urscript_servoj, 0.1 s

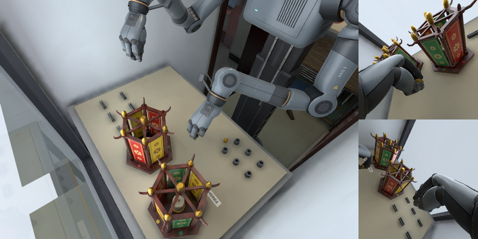R joints 24 27 -7 117 39 -95 1, 575 -200 336, 0 1 -100, 87 50 0, 0, tips 17 41 123, 24 53 125, 6 50 124, -13 41 61. L joints 10 17 -43 107 -16 -83 62, 522 85 156, 5 0 -100, -97 -25 -4, 7, tips 17 -34 123, 24 -57 125, 6 -58 124, -13 -42 57. Torso joints 799. Base. Camera 827 353 748, -39 -47 -79, -80 60 4
servoj([0.4196, 0.4636, -0.1135, 2.0394, 0.6787, -1.6558, 0.0260]) # right
rq_move(255) # right
set_thumb([0.017, 0.041, 0.123]) # right
set_index([0.024, 0.053, 0.125]) # right
set_middle([0.006, 0.050, 0.124]) # right
set_ring([-0.013, 0.041, 0.061]) # right
servoj([0.1705, 0.2937, -0.7419, 1.8750, -0.2715, -1.4479, 1.0797]) # left
rq_move(235) # left
set_thumb([0.017, -0.034, 0.123]) # left
set_index([0.024, -0.057, 0.125]) # left
set_middle([0.006, -0.058, 0.124]) # left
set_ring([-0.013, -0.042, 0.057]) # left
set_torso([0.799])
set_base([0.000, 0.000, 0.0000])

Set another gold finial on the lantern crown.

servoj([0.4207, 0.4636, -0.1129, 2.0385, 0.6797, -1.6565, 0.0261]) # right
set_thumb([0.018, 0.044, 0.122]) # right
set_index([0.024, 0.050, 0.124]) # right
set_middle([0.006, 0.049, 0.123]) # right
set_ring([-0.013, 0.042, 0.061]) # right
servoj([0.2959, 0.2517, -0.7472, 1.8548, -0.2004, -1.5037, 1.0166]) # left
rq_move(255) # left
set_thumb([0.018, -0.045, 0.120]) # left
set_index([0.024, -0.052, 0.123]) # left
set_middle([0.006, -0.054, 0.122]) # left
set_ring([-0.013, -0.041, 0.057]) # left
set_base([0.000, 0.000, -0.0004])
